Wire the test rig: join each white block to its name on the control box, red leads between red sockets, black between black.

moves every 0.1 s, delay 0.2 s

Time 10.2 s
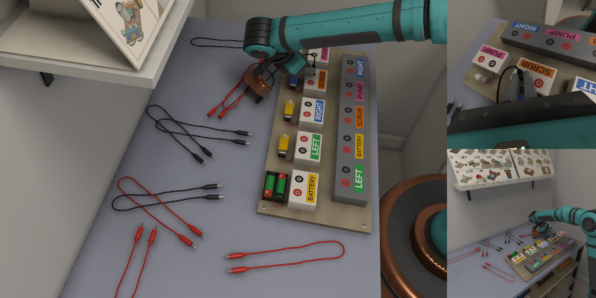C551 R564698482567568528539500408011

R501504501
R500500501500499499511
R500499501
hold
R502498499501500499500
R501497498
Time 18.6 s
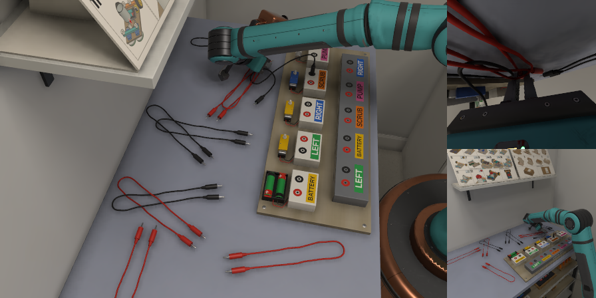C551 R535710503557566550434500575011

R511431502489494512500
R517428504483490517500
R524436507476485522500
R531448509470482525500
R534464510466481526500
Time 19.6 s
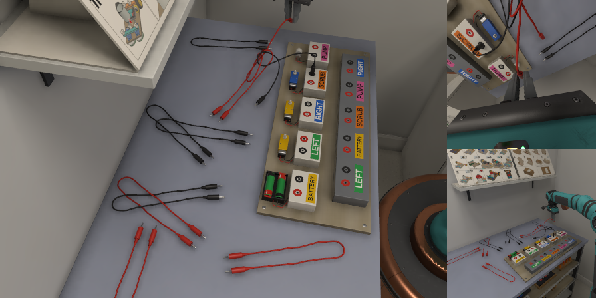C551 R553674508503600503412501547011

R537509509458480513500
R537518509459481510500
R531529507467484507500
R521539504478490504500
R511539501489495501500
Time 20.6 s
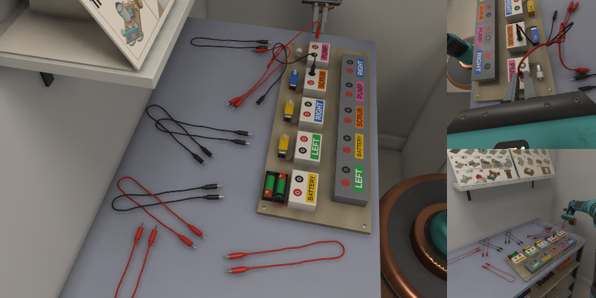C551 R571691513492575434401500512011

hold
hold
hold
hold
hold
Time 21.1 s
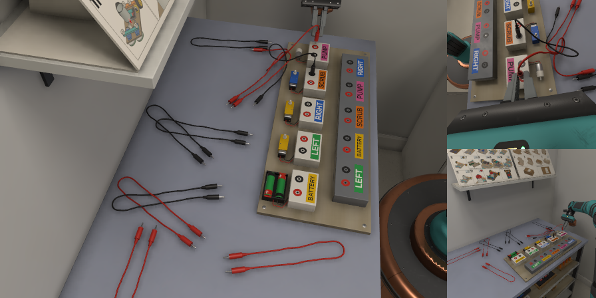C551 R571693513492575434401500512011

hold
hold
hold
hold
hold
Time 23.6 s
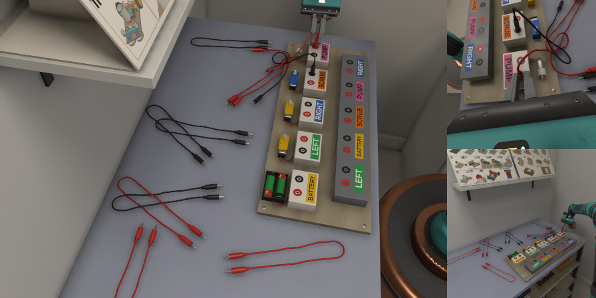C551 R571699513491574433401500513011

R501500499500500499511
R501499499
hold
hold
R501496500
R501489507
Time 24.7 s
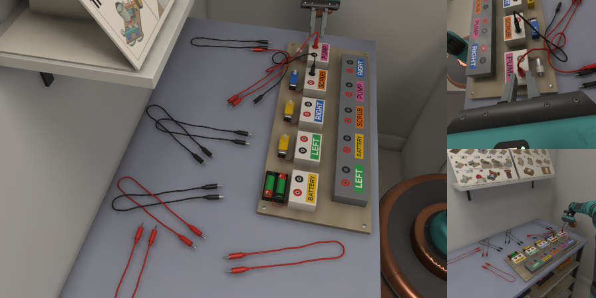C551 R572692518493574434401501511013

R472454501519469501500
R464468499523463504500
R460482499524460507500
R458489499524458510500
R458494499523458513500
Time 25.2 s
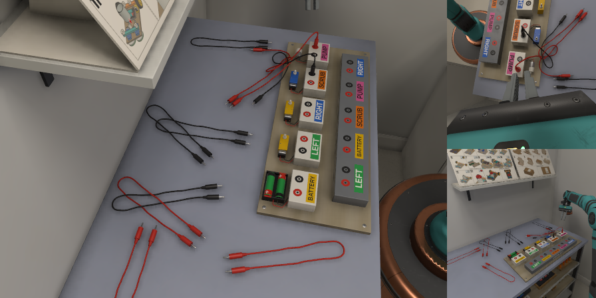C551 R564674520510586450402500481014

R457497499522458515500
R456499499519458518500
R455503499517458520500
R454508500514458523500
R455515499512458524500
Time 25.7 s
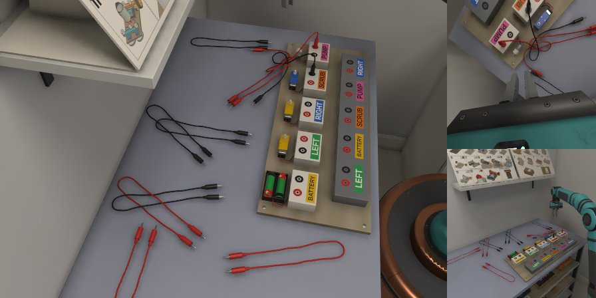C551 R544671520510599491434500425014

R458528498509461524500
R463543498506465522500
R473559498503476516500
R485567499501486510500
R494561499
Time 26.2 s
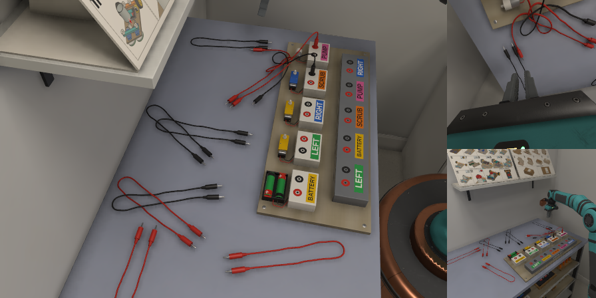C551 R526682520480598503485500401014

R499547499500498502500
R500528499
R501514499
R501505499
hold
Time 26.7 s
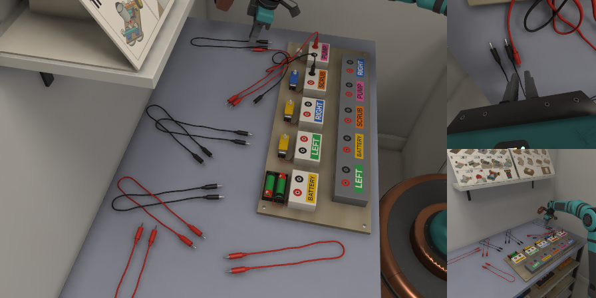C551 R523703520474597502493500400014

hold
hold
R498506499500499501500
R495514500501499502500
R494520500
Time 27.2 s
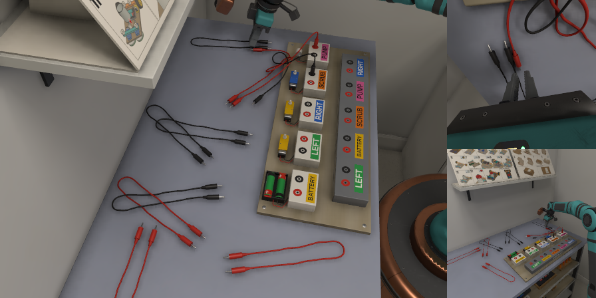C551 R523704520474596502493500400014

R496519500
R499512499
hold
hold
R501499499500500500486
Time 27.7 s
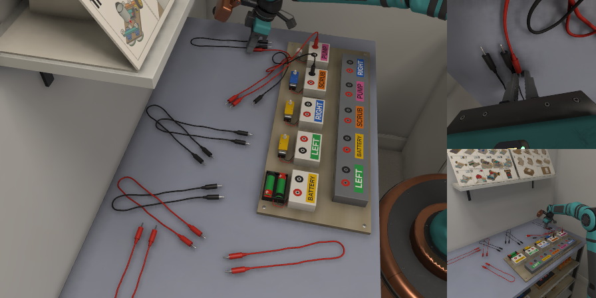C551 R521711520472596502494501400014

hold
hold
hold
R500499498500499500500
R496499495500495500500
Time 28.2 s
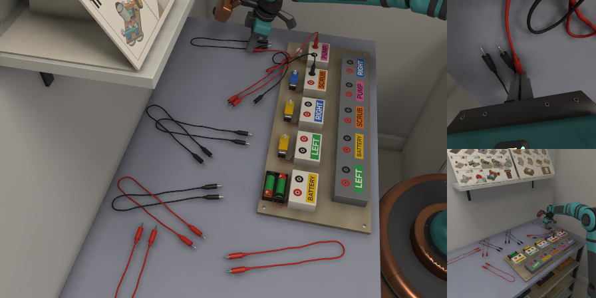C551 R522711520472596502494501400002

R492498490500490500500
R488498487500485500500
R487498486500483500500
R487498488499482500500
R488498490499483500500
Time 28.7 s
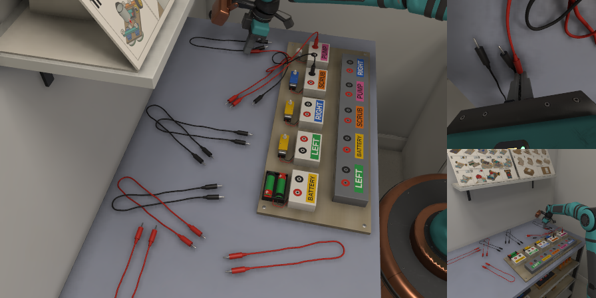C551 R519711518472596499506501400002

R489499492499484501500
R490500493500486501528
hold
R496499497500495500500
hold
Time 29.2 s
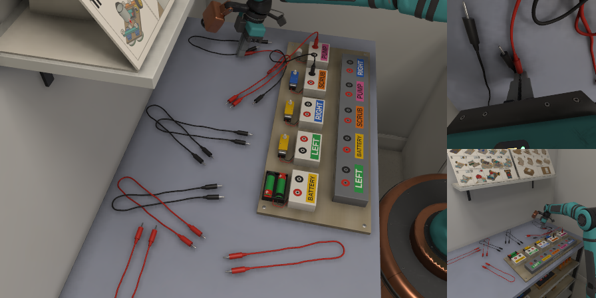C551 R513711514473596492530501404025

R501499499
R504499500499500504500
R508499502497500509500
R511498503496500513500
R512498504495500514500
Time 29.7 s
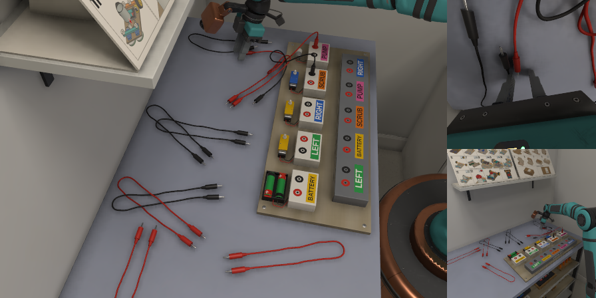C551 R514711514470595491531501405030

R511498503495500514500
R511499503495500514500
R511499503495500514500
R511499502496500513500
R508499502497501509500
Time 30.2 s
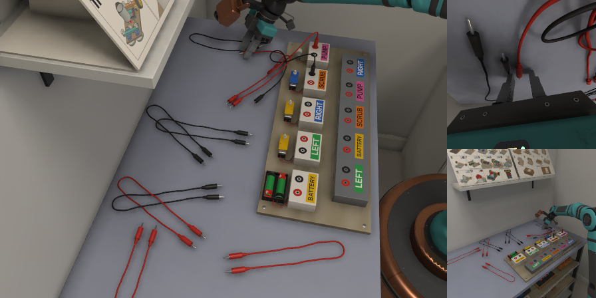C551 R518710515452586484531500405030

hold
hold
hold
hold
hold
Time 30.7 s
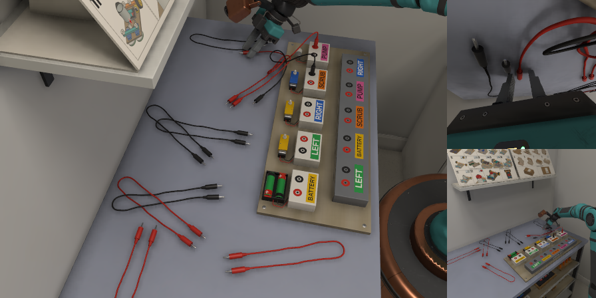C551 R520710516445581483531501405030

hold
hold
R501498499
R501496499500500499486
R502496499
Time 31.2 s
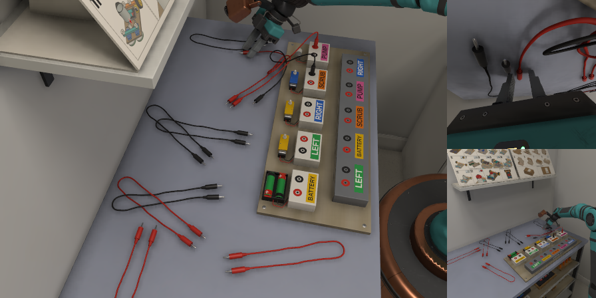C551 R520710516445581483531501405030

R503497499
R503500499
R502502500
hold
hold
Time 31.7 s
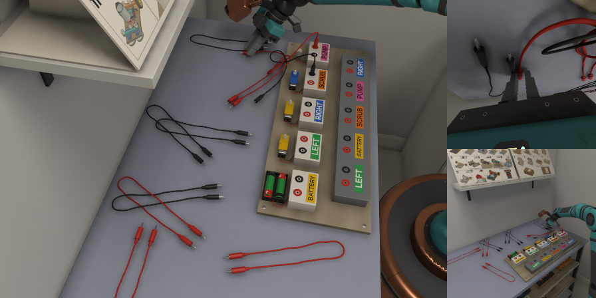C551 R520710516445582483531500405016

R501500499
hold
hold
hold
R501500499500500500484
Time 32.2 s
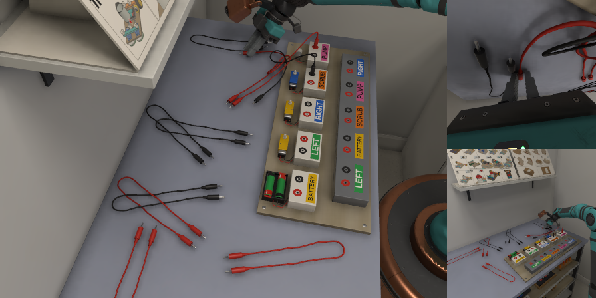C551 R520710516445582483531500405016

hold
hold
hold
hold
R501490499500499499500
R502476498500497497500
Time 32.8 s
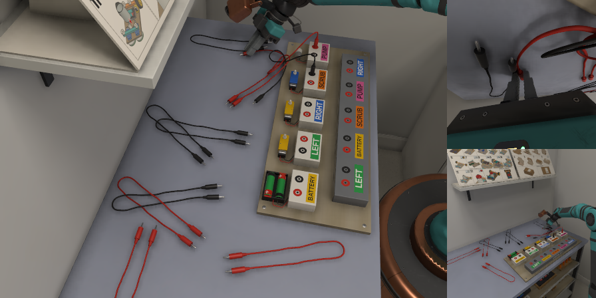C551 R520710516445582483531501405011

R505455497501494495500
R509436495503490492500
R518427491506484489500
R528426487508477485500
R540437482512471481500
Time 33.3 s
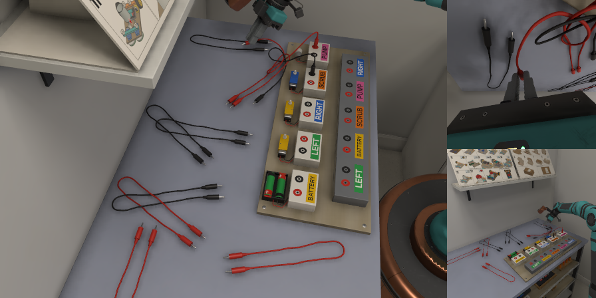C551 R523693515454586480540500408011

R549451479515466479500
R556468476519462479500
R559480474521460480500
R561489473524459483500
R560495471526459485500
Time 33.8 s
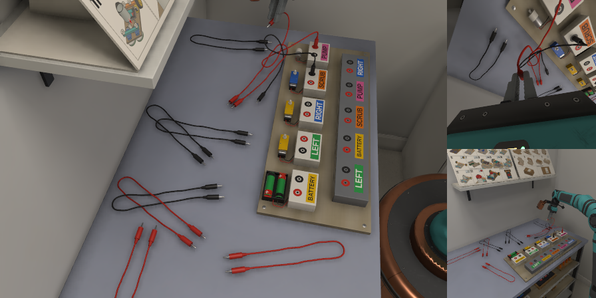C551 R539675508484598485574502433011

R558498469528458488500
R555499467529458492500
R551499464529458496500
R548498461529459499500
R543498458529459503500
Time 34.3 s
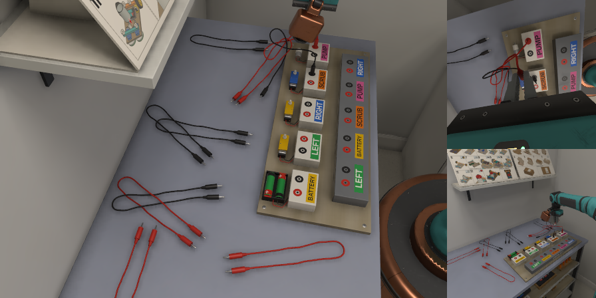C551 R564673494501597524600501493011

R538498455529460506500
R534499453527461510500
R531500451525462513500
R529506452522463515500
R527515453520464516500
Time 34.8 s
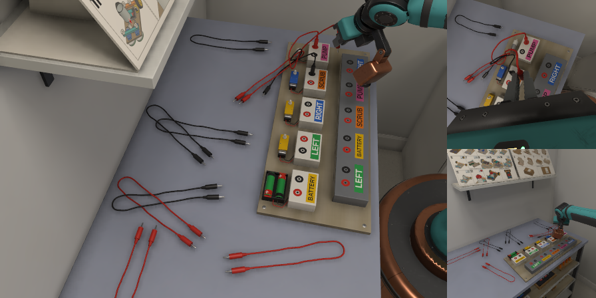C551 R578673478474581552590500544011

R523527459516468515500
R516539472511478512500
R508543485506487507500
R503538495502495503500
R501527499
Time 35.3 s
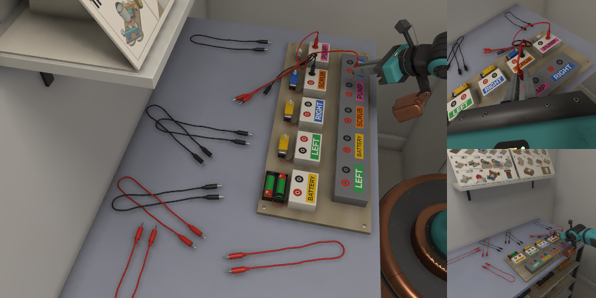C551 R588684461436558550561500579011

R501516500
R500508500
hold
hold
hold
